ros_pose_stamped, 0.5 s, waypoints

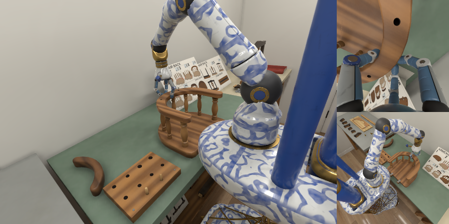R 531 -77 187, -4 -1 -100, 100 -2 -4, 33, tips 0 -40 147, 12 13 142, -11 13 142. Base. Camera -66 538 537, 61 -64 -47, -75 -65 -9
pose: {position: {x: 0.5309, y: -0.0774, z: 0.1873}, orientation: {x: -0.714, y: -0.700, z: 0.017, w: 0.011}}
gripper: {position: 0.0333}
thumb: {thumb_x: 0.0000, thumb_y: -0.0397, thumb_z: 0.1469}
index: {index_x: 0.0116, index_y: 0.0127, index_z: 0.1419}
middle: {middle_x: -0.0112, middle_y: 0.0129, middle_z: 0.1418}
base: {forward: 0.0000, left: 0.0000, turn_left: 0.000}

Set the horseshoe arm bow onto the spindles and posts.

pose: {position: {x: 0.5312, y: -0.0774, z: 0.1800}, orientation: {x: -0.714, y: -0.700, z: 0.021, w: 0.015}}
gripper: {position: 0.0187}
thumb: {thumb_x: 0.0000, thumb_y: -0.0017, thumb_z: 0.1306}
index: {index_x: 0.0116, index_y: -0.0102, index_z: 0.1358}
middle: {middle_x: -0.0113, middle_y: -0.0111, middle_z: 0.1351}
base: {forward: 0.0000, left: 0.0001, turn_left: 0.000}
